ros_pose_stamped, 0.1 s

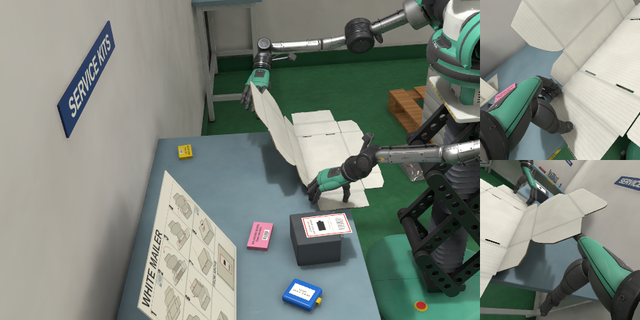R 613 -165 952, 7 27 -96, 21 94 28, 96, tips 17 -31 114, 26 145 95, 4 153 102, -18 145 97, -39 123 85. L 433 237 868, -4 -20 -98, -94 33 -2, 68, tips 15 -5 125, 21 -88 125, 4 -86 125, -13 -88 121, -27 -87 110. Base. Camera 626 1475 1830, 4 -83 -55, -100 0 -7
right_pose: {position: {x: 0.6127, y: -0.1653, z: 0.9517}, orientation: {x: 0.108, y: 0.984, z: 0.138, w: 0.021}}
right_gripper: {position: 0.0960}
right_thumb: {thumb_x: 0.0169, thumb_y: -0.0309, thumb_z: 0.1138}
right_index: {index_x: 0.0265, index_y: 0.1451, index_z: 0.0953}
right_middle: {middle_x: 0.0041, middle_y: 0.1530, middle_z: 0.1023}
right_ring: {ring_x: -0.0180, ring_y: 0.1446, ring_z: 0.0974}
right_little: {little_x: -0.0385, little_y: 0.1233, little_z: 0.0849}
left_pose: {position: {x: 0.4335, y: 0.2374, z: 0.8683}, orientation: {x: 0.574, y: -0.812, z: 0.069, w: 0.076}}
left_gripper: {position: 0.0676}
left_thumb: {thumb_x: 0.0148, thumb_y: -0.0046, thumb_z: 0.1245}
left_index: {index_x: 0.0208, index_y: -0.0883, index_z: 0.1253}
left_middle: {middle_x: 0.0044, middle_y: -0.0860, middle_z: 0.1245}
left_ring: {ring_x: -0.0128, ring_y: -0.0884, ring_z: 0.1215}
left_little: {little_x: -0.0270, little_y: -0.0867, little_z: 0.1099}
base: {forward: 0.0000, left: 0.0000, turn_left: 0.000}

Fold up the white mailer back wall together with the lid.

right_pose: {position: {x: 0.6002, y: -0.1619, z: 0.9812}, orientation: {x: 0.039, y: 0.992, z: 0.118, w: 0.010}}
right_thumb: {thumb_x: 0.0169, thumb_y: -0.0310, thumb_z: 0.1137}
right_index: {index_x: 0.0275, index_y: 0.1501, index_z: 0.0883}
right_middle: {middle_x: 0.0044, middle_y: 0.1529, middle_z: 0.1027}
right_ring: {ring_x: -0.0176, ring_y: 0.1443, ring_z: 0.0977}
right_little: {little_x: -0.0385, little_y: 0.1234, little_z: 0.0851}
left_pose: {position: {x: 0.4298, y: 0.2386, z: 0.8517}, orientation: {x: 0.576, y: -0.810, z: 0.066, w: 0.082}}
left_gripper: {position: 0.0688}
left_thumb: {thumb_x: 0.0151, thumb_y: -0.0074, thumb_z: 0.1250}
left_index: {index_x: 0.0208, index_y: -0.0884, index_z: 0.1253}
left_middle: {middle_x: 0.0025, middle_y: -0.0946, middle_z: 0.1273}
left_little: {little_x: -0.0278, little_y: -0.0903, little_z: 0.1085}
base: {forward: 0.0000, left: -0.0001, turn_left: 0.000}
